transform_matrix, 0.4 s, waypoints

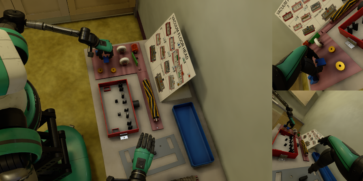R 481 -224 950, 32 56 -77, 36 68 64, 96, tips 15 -12 123, 21 106 124, 4 106 125, -13 107 122, -28 104 102. L 459 363 809, -2 2 -100, -100 9 3, 15, tips 15 -25 124, 15 -66 126, 7 -45 65, -10 -42 57, -21 -41 52. Base. Camera 295 -560 2171, 17 44 -88, 96 -27 5
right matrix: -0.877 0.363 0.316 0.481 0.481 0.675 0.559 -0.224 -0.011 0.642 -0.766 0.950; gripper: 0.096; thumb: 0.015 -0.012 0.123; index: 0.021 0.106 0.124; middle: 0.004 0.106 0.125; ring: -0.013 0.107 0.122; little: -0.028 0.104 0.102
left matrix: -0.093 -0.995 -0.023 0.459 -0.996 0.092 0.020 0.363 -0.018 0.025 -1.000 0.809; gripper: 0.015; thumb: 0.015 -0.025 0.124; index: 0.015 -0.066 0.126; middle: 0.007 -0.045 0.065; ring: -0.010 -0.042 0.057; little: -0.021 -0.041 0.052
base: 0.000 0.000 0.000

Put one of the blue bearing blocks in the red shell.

left matrix: -0.072 -0.997 0.000 0.459 -0.947 0.069 0.315 0.361 -0.314 0.023 -0.949 0.808; gripper: 0.000; thumb: 0.015 -0.031 0.123; index: 0.015 -0.060 0.124; middle: 0.006 -0.044 0.067; ring: -0.010 -0.042 0.058; little: -0.021 -0.041 0.053
